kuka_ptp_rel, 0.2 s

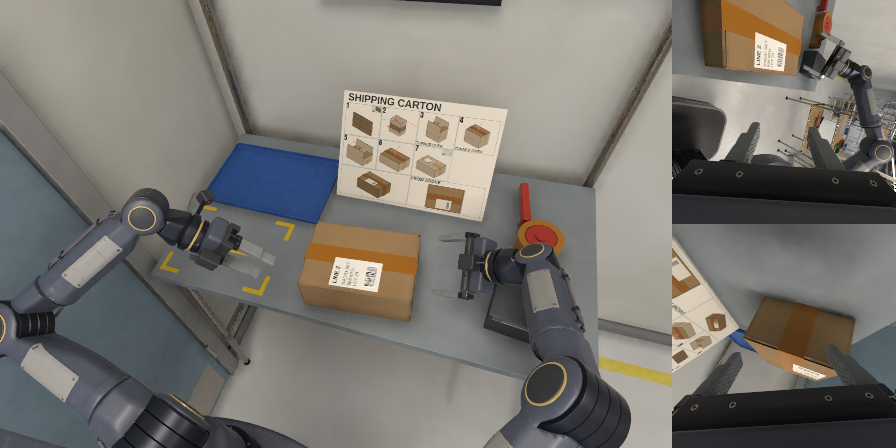R joints 8 61 13 60 24 60 48, 636 -42 988, 4 79 -62, -87 -27 -40, 110. L joints 89 59 117 111 -37 72 49, 384 235 1150, 26 -72 -64, 21 -61 77, 61. Torso joints 569. Base. Camera 122 -166 1832, 48 37 -79, 50 -86 -10

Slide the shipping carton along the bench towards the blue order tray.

R: PTP_REL {A1 0.52, A2 2.12, A3 0.14, A4 0.56, A5 0.14, A6 -2.07, A7 -1.75}
L: PTP_REL {A1 -0.07, A2 0.00, A3 -0.04, A4 -0.05, A5 -0.02, A6 0.01, A7 0.02}
